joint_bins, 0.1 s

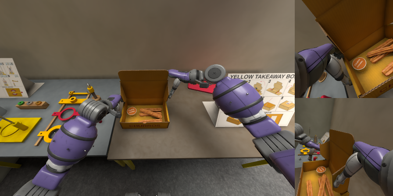R joints 60 40 -29 98 94 -56 -20, 530 -84 983, -2 57 -82, 64 64 43, 96, tips 15 -13 123, 21 105 124, 4 106 125, -12 107 122. L joints 33 25 -19 121 13 -73 27, 493 138 861, 17 -10 -98, -98 10 -18, 84, tips 14 3 124, 19 -94 126, 4 -97 126, -12 -97 122. Torso joints 439. Base. Head -1 48. Camera 160 -2 1320, 66 -1 -75, -2 -100 0

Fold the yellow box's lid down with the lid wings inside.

123 129 129 132 129 130 118 255 128 128 128 128 127 128 128 128 128 128 128 128 126 130 133 125 140 134 127 182 128 129 128 128 128 128 128 128 128 128 128 128 128 128 128 128 128 128
